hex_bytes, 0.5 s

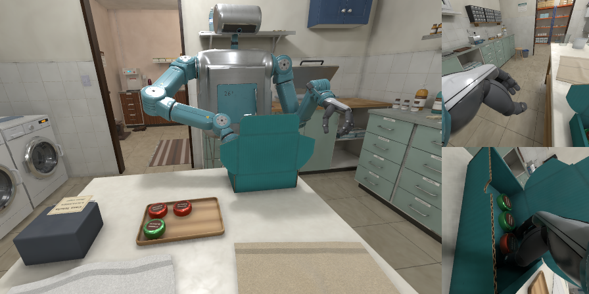R 81 361 616, -6 94 -33, 83 -14 -54, 31, tips 14 14 124, 15 75 125, 6 45 63. L 403 209 695, -37 79 -50, -73 8 68, 32, tips 15 -23 125, 21 -70 125, 4 -70 125. Base. Camera 384, -1 35 94, 100 2 0

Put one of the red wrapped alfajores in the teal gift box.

80080080080080080088680873C8077F78E780A8007F384D800800800800800800AC1800800800800800800800800800800800800
